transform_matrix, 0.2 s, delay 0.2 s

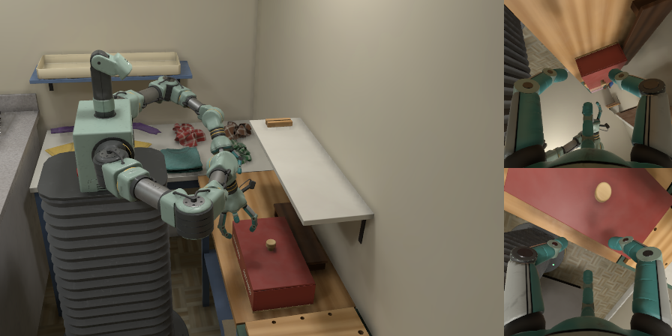R 418 -268 212, 25 0 -97, -2 -100 0, 69, tips 0 -42 146, 37 21 147, -37 21 147. L 461 131 186, 15 -70 -69, 97 24 -3, 70, tips 0 43 147, 37 -21 147, -37 -22 146. Base. Camera 127 -1540 1156, 22 85 -49, 97 -22 4
right matrix: 0.969 -0.017 0.245 0.418 -0.017 -1.000 -0.001 -0.268 0.245 -0.003 -0.969 0.212; gripper: 0.069; thumb: 0.000 -0.042 0.146; index: 0.037 0.021 0.147; middle: -0.037 0.021 0.147
left matrix: -0.189 0.970 0.155 0.461 0.668 0.243 -0.703 0.131 -0.719 -0.030 -0.694 0.186; gripper: 0.070; thumb: 0.000 0.043 0.147; index: 0.037 -0.021 0.147; middle: -0.037 -0.022 0.146
base: 0.000 0.000 0.000

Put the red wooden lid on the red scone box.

right matrix: 0.966 -0.008 0.260 0.378 -0.007 -1.000 -0.005 -0.278 0.260 0.003 -0.966 0.229; index: 0.037 0.022 0.147; middle: -0.037 0.021 0.146
left matrix: -0.189 0.970 0.155 0.461 0.668 0.243 -0.703 0.131 -0.720 -0.030 -0.694 0.186
